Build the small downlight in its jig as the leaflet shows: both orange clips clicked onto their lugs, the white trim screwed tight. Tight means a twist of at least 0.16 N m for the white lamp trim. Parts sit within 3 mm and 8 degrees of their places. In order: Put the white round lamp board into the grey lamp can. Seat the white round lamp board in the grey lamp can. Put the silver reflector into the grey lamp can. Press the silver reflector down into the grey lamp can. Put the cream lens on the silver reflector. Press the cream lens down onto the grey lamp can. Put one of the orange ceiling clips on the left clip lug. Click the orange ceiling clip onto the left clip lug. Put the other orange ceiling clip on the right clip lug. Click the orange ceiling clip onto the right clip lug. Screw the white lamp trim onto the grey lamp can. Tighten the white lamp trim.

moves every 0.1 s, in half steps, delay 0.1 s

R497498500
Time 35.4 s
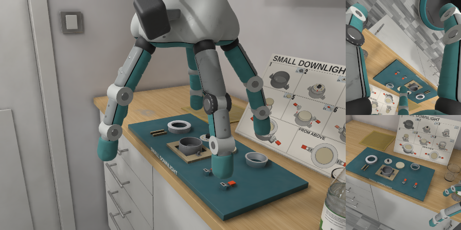C521 R503531328500600500464500593158t500410647i585472647m553573647r447573647l415472647e423408348

Ri502499499l498499499
Ri510497495l490497495
Ri519494489l481494489
Ri518494489l482494489
Ri516495489l484495489
Ri512496491l488496491
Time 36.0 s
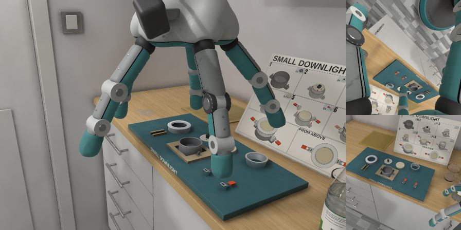C521 R503531328500600500464500593158t500410647i603466637m553573647r447573647l397466637e423408348

hold
hold
hold
R500500508t500504500m498497500r502497500
R503500524500502500500t500507500m496494500r504494500
R510498556500504500500t500510500m494492500r506492500
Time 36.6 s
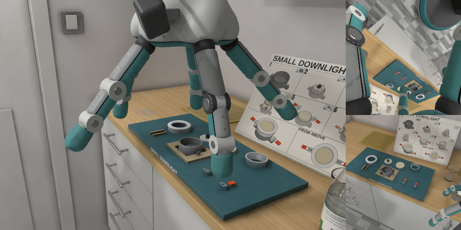C521 R503531329500600500464500593158t500411647i613463629m552572647r448572647l387463629e423408348

R515498586500506500500t500510500m494492500r506492500
R519498612500508500500t500509500m494492500r506492500
R520498622501510499500t500507500m494492500r506492500
R521498623501510499500t500505500m494491500r506491500
R521500623501508499500t500505500m494491500r506491500
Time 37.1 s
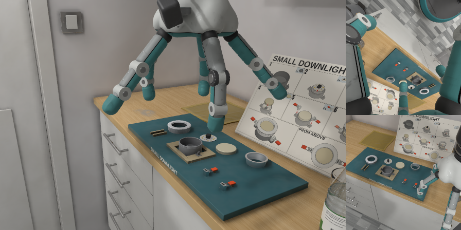C521 R508531353500600499470501596131t500426647i613463629m543559647r457559647l387463629e425408355

R521506623501508499500t500506500m494491500r506491500
R521518623503510500500t500507500m493491500r507491500
R523536622503510500500t500508500m493491500r507491500
R524552623501508499500t500508500m493491500r507491500
R523562625501508499500t500508500m493491500r507491500
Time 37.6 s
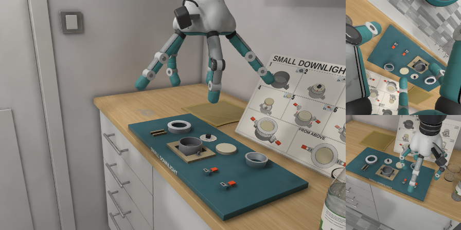C521 R514535386500600499479500598102t500436647i613463629m533546647r467546647l387463629e434413366

R521566623501508499500t500508500m493491500r507491500
R522568620501510499500t500509500m493490500r507490500
R523566622503510500500t500510500m493490500r507490500
R523566622503508500500t500510500m493490500r507490500
R523566622501508499500t500511500m496495500r504495500
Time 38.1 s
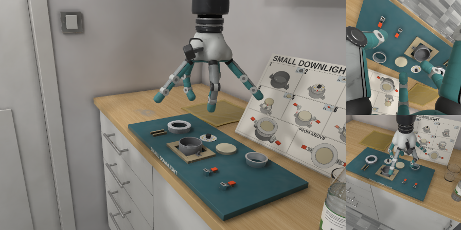C521 R520553420500600499487501599070t500449647i613463629m523532647r477532647l387463629e449428384

R523566622501510499500t500511499m497495499r503495499
R524566620501510499500t500511499
R525568618503508497500t500505500m499499500r501499500
R523566613503508497500t500508497i499500501m494493497r506493497l501500501
R519562593501508499500t500500501i500500499m499499500r501499500l500500499
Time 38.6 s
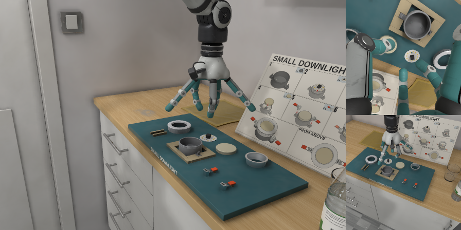C521 R527571454500600499496501600048t500465646i613463629m518525647r482525647l387463629e458453403

R515558567t500503500
R508540533503502500500t500502501
R504522507t500510496i501500499m496494497r504494497l499500499
R501506499t500500501i503499497m501501500r499501500l497499497
R500500497501500499500t500499501i502499498l498499498
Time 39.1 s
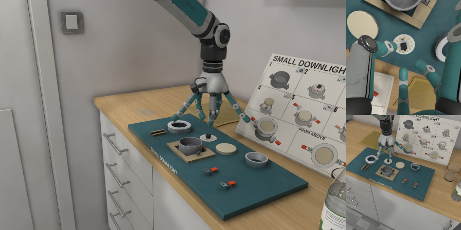C521 R530584470499600499500501600040t500471645i609464633m516522646r484522646l391464633e461474411

hold
hold
Ri504499496l496499496
hold
R497496494
hold
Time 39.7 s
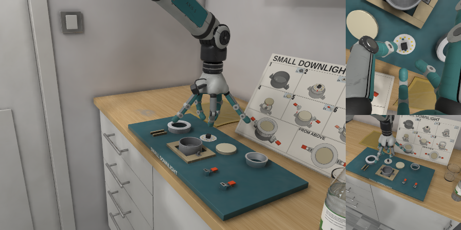C521 R530585470500600500500500600043t500470646i609464633m517524646r483524646l391464633e461475411

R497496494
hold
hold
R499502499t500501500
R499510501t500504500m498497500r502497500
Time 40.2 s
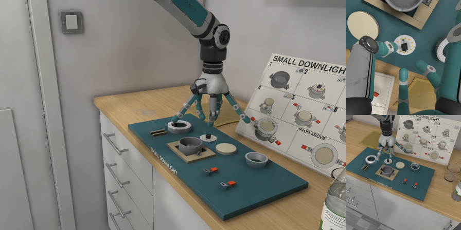C521 R530584470500600500500500600043t500471646i609464633m517524646r482524646l391464633e461474411

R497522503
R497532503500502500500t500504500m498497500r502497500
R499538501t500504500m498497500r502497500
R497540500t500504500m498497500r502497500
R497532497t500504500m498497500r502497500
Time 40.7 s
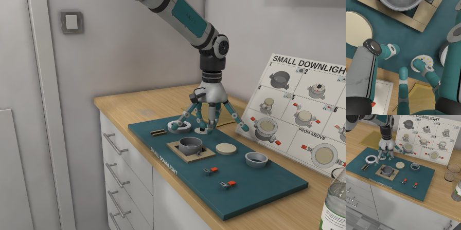C521 R530593471500600500501500600034t500476646i609464633m515521646r485521646l391464633e461481412

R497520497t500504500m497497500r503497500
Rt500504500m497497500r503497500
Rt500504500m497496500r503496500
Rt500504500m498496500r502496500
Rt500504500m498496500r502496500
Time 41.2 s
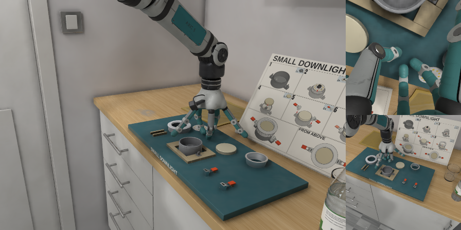C521 R530597471500600500501500600022t500483646i609464633m511516646r489516646l391464633e461485413

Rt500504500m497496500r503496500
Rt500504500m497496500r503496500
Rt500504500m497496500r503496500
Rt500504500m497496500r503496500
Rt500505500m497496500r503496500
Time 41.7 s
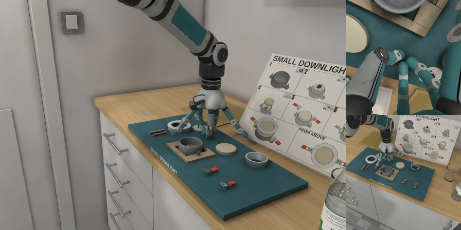C521 R530597471500600500501500600009t500489646i609464633m508511647r492511647l391464633e461485413

Rt500505500m497495500r504495500
Rt500503500m496496501r504496501
R499490499t500494500m501503499r499503499
R499480499501502499500t500489500m503507498r496507498
R499466501501514499500t500487500m505510498r494509498
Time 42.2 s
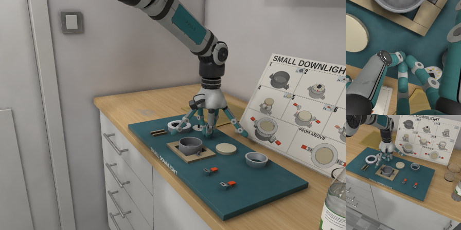C521 R530596471500600500501500600005t500490647i609464633m507508648r493508648l391464633e461484413

R495454507500530500500t500488500m507511500r493511500
R495460515500552500500t500490500m506509500r494509500
R493480522500572500500t500494500
R491494526500584500500
R491498526500588500500
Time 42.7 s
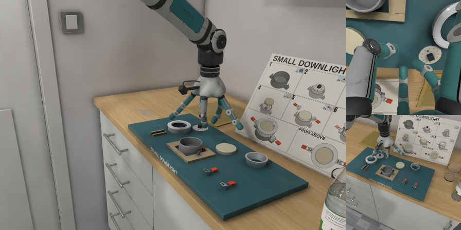C521 R529588475500600500544500590034t500474647i609464633m514520646r485520646l391464633e460480414

R491498526501588501500
R493496528503588500500
R493496528500590500500
R490498528500590500500
R492500524500578500500
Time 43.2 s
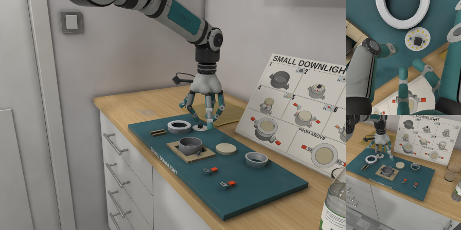C521 R527588484500600500596500528036t500474647i609464633m515521646r485521646l391464633e458489416

R492496518501562499500
R494498514501552499500
R495496512501548499500
R491500508500544500500e488580495
R493498504501532499500e492566497
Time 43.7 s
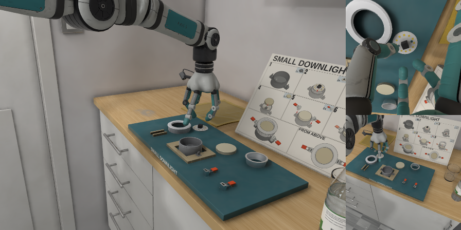C521 R526588489500600500597500474036t500474647i609464633m515521646r485521646l391464633e456501418

Re496534498
hold
hold
hold
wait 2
R495496494
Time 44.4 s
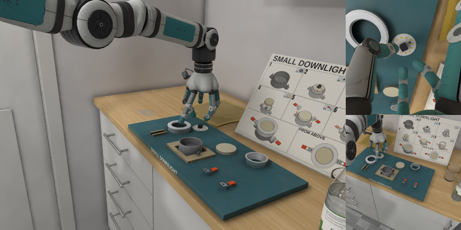C521 R526589490501600500594499465036t500474647i609464633m515521646r485521646l391464633e454510417

R492496494 B502500500
R491498492
R495498494 B502500500
hold
hold
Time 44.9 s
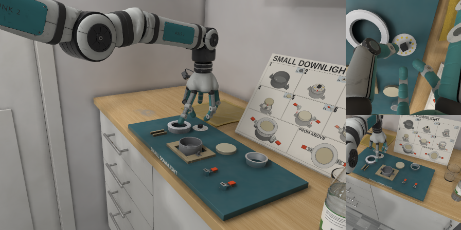C521 R525589490501600500594499465036t500474647i609464633m515521646r485521646l391464633e454517416

R496496496
hold
hold
R497496497500494500500
R497496497500484500500
R496496496500466500500
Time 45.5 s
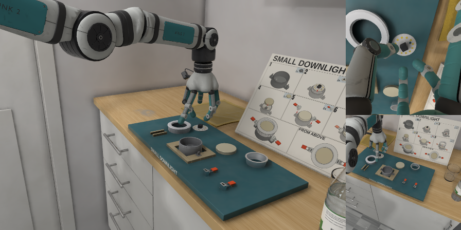C521 R525589490501600500594499466036t500474647i609464633m515521646r485521646l391464633e454516417

R496496496500446500500
R497496497500432500500
R497496497500428500500
R499496496500440500500
R499496496500456500500
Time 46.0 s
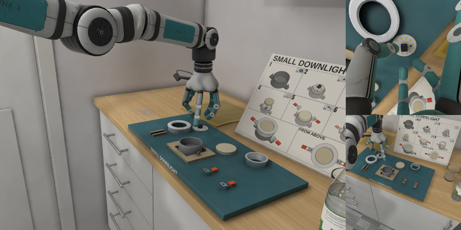C521 R525588490501600500599499516036t500474647i609464633m515521646r485521646l391464633e454514417

R496496496500464500500e508448509
R496496496500466500500e504470504
R495496494500464500500
R495502494500462500500
R495500494500472500500
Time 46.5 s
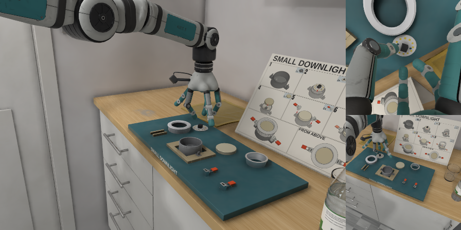C521 R526589490500600500586500551036t500474647i609464633m515521646r485521646l391464633e455507418

R495502494500486500500
R495500494
hold
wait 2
Rt500504500m498497500r502497500
Rt500505500m498496500r503497500
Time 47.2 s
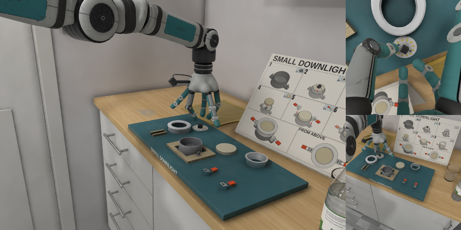C521 R525589491500600500579500562036t500474647i609464633m515521646r485521646l391464633e455507418

Rt500505500m498496500r503496500
Rt500505500m497496500r503496500
Rt500505500m497496500r503496500
Rt500505500m497496500r503496500
Rt500505500m497496500r503496500
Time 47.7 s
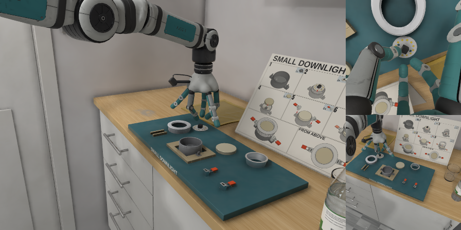C521 R525589491500600500579500562022t500482647i609464633m512516647r489516647l391464633e455507418

Rt500505500m497496500r503496500
Rt500505500m497496500r503496500
Rt500505500m497496500r503496500
Rt500505500m497496500r503495500
Rt500505500m496495500r503495500
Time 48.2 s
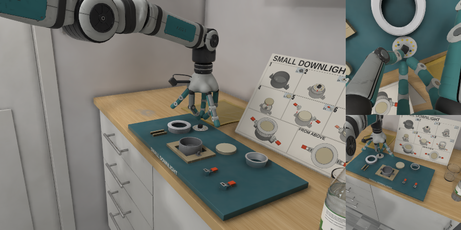C521 R525589490500600500579500562008t500489647i609464633m508510647r493510647l391464633e455507418

R497492494t500495499i502499498m501502499r499502499l498499498e501488501
R499482496t500490500m504506499r496507499e501470501
R499478496t500487500m506510499r494510499
R496486496t500487500i504499496m507511500r493511500l496499496
Rt500491500
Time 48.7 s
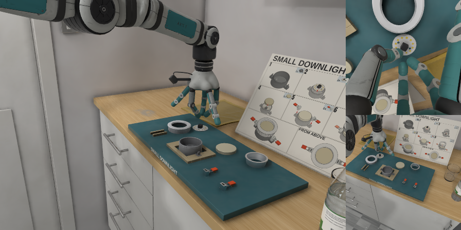C521 R526587491500600500579500562016t500483647i609464633m510513646r490513646l391464633e456503419

hold
Rt500498500i502499498l498499498
Rr499501500
hold
Ri504499496l496499496
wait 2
Ri503499498l497499498
R497506494e500510500
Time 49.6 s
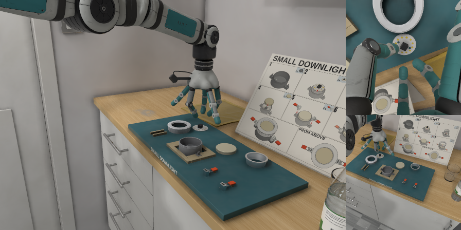C521 R526587491500600500579500562035t500474646i609464633m515520647r485521646l391464633e456503419

R497524494i504499496l496499496e500526500
R495538494i503499498l497499498e500542500
R496536496e499548499
R496530496e500540500
R497520494e499526499
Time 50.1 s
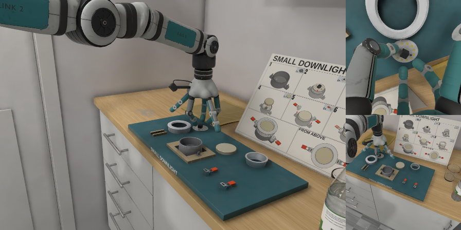C521 R526595491500600500579500562035t500474646i613463629m515520647r485521646l387463629e456509419

hold
hold
hold
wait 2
Rt500504500m498497500r502497500
Rt500505500m497496500r503496500
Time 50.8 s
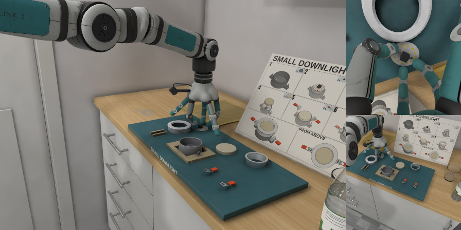C521 R526597491500600500579500562035t500474646i612463630m515520647r485521646l388463630e456512419

R496496496t500505500m497496500
Rt500505500m497496500r503496500
Rt500505500m497496500r503496500
Rt500505500m497496500r503496500
Rt500505500m497496500r503496500
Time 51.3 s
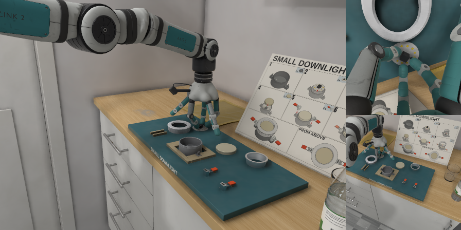C521 R526597491500600500579500562022t500482647i612463630m511515647r488516647l388463630e456513419

Rt500505500m497496500r503496500
Rt500505500m497495500r503496500
Rt500500499m500499500r503495500
Rt500499499r504495499
Rt500505498m497495497r502498498
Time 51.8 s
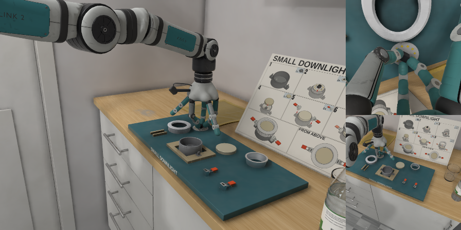C521 R526597491500600500579500562012t500486648i612463630m509512648r492511648l388463630e456513419

Rt500510496i498501502m495493496r502498497l502501502
Rt500508497i495502504m495494497r501499498l505502504
Ri494502505l506502505
Ri495501504m496493496l505501504
Ri499500501l501500501
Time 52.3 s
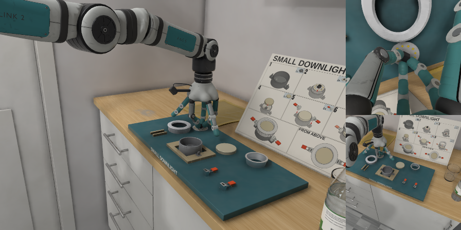C521 R526597491500600500579500562010t500488647i606466636m508512648r493509646l394466636e456513419

hold
Ri501500499r503498498l499500499
Rm496492496
Ri499501501l501501501
Ri497501502l503501502
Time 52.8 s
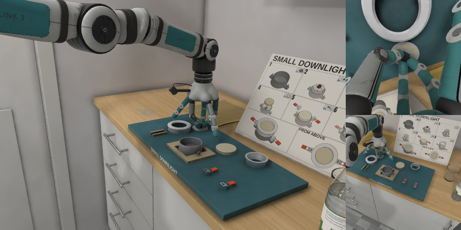C521 R526597491500600500579500562010t500488647i603466637m508512648r493509646l397466637e456513419

Rt500507497
hold
Rt500507496i497501502l503501502
Ri496501502m496491495l504501502
hold
Ri497501502l503501502
R496494496i496502502l504502502
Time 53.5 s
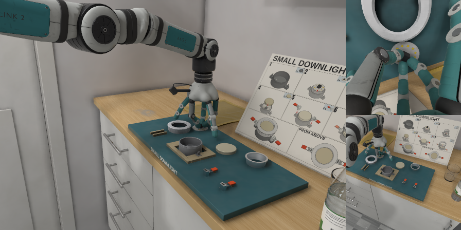C521 R526597491500600500579500562009t500488647i596469642m508512648r493509646l404469642e456513419

R496484496i496502502l504502502
R495470494
R494450487501494501500i496501502l504501502
R491440475501488501500
R488456457500476500500
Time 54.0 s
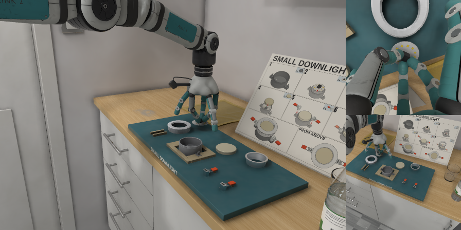C521 R525590490500600500577500564009t500488647i591471644m509512648r493509646l409471644e457501419

R483480442500464500500
R483494432500458500500
R479496419500450500500
R476496407500440500500
R472496396500432500500
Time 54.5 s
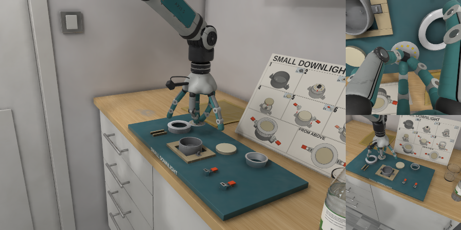C521 R521586473500600501547499588009t500488647i590471645m509512648r493509646l410471645e456474413

R471498392499428501500
R474500405499436501500
R480504427500450500500t501508496m495491494r502499499
R487504455499470499500
R495504480497488500500
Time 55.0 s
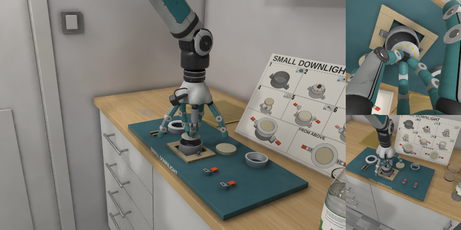C521 R515586449500600501494499600009t500488647i590471645m508512647r493509646l410471645e455456402

R499502493
hold
hold
R499504499
R500510500
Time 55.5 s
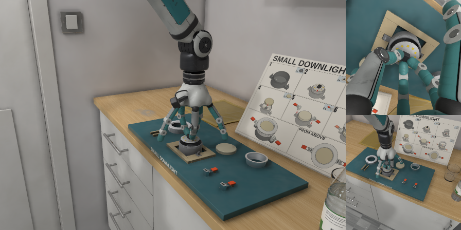C521 R515587448500600500491500600009t500488647i590471645m509512647r493509646l410471645e455456402

R500518500
R500522497
R500522497t501507496r501500500
R499518499501502499500
R497514497
